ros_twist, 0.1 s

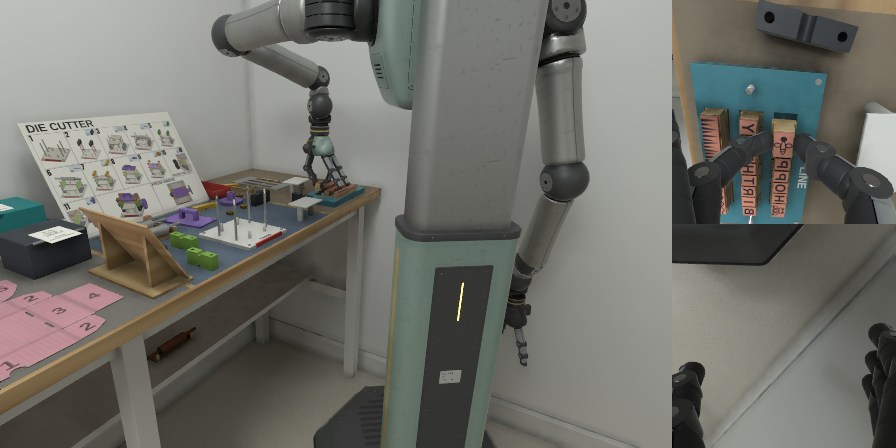R 150 -333 434, 1 -5 -100, 99 11 0, 126, tips 0 -75 145, 23 74 147, 0 74 147, -23 74 147. L 446 227 881, 0 0 -100, 59 81 0, 13, tips 0 15 145, 23 -90 139, 0 -15 147, -23 -90 139. Base. Camera -861 334 1207, 93 -12 -34, -12 -99 2

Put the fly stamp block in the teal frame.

right_twist: {linear: {x: 0.000, y: 0.000, z: 0.000}, angular: {x: 0.00, y: 0.00, z: 0.00}}
right_gripper: {position: 0.126}
right_thumb: {thumb_x: 0.000, thumb_y: 0.000, thumb_z: 0.000}
right_index: {index_x: 0.000, index_y: 0.000, index_z: 0.000}
right_middle: {middle_x: 0.000, middle_y: 0.000, middle_z: 0.000}
right_ring: {ring_x: 0.000, ring_y: 0.000, ring_z: 0.000}
left_twist: {linear: {x: 0.002, y: -0.005, z: -0.007}, angular: {x: 0.00, y: 0.00, z: 0.00}}
left_gripper: {position: 0.000}
left_thumb: {thumb_x: 0.000, thumb_y: 0.000, thumb_z: 0.000}
left_index: {index_x: 0.000, index_y: 0.000, index_z: 0.000}
left_middle: {middle_x: 0.000, middle_y: 0.000, middle_z: 0.000}
left_ring: {ring_x: 0.000, ring_y: 0.000, ring_z: 0.000}
cmd_vel: {linear: {x: 0.000, y: 0.000}, angular: {z: 0.00}}
